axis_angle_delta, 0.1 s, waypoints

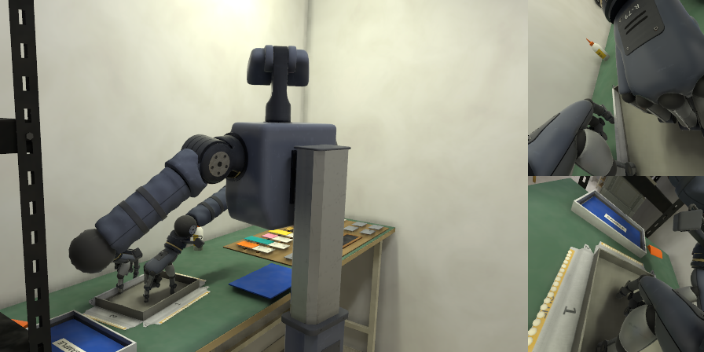R 335 205 18, 0 0 -100, -1 100 0, 51, tips 15 2 125, 15 92 126, 6 43 74, -10 40 66, -21 39 60. L 458 248 28, 17 -5 -98, -50 86 -13, 47, tips 18 -5 125, 15 -90 126, 6 -44 69, -10 -41 61, -22 -40 55. Base. Camera -765 835 583, 71 -69 -15, -69 -72 3

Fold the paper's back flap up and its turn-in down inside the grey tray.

right position: 0.2 -0.1 -0.7; rotation: 0.84 -0.44 -0.33 0.4; gripper: 4.7; thumb: -0.1 0.2 0.0; index: 0.0 -0.2 0.0; middle: 0.0 0.0 0.0; ring: 0.0 -0.1 -0.1; little: 0.0 0.0 -0.1
left position: 0.1 0.1 0.2; rotation: 0.04 0.16 0.99 0.1; gripper: 5.0; thumb: -0.3 0.2 0.0; index: 0.1 -0.1 0.0; middle: 0.0 0.0 0.1; ring: 0.0 0.0 0.0; little: 0.1 0.0 -0.1
base: 0.0 0.0 0.0
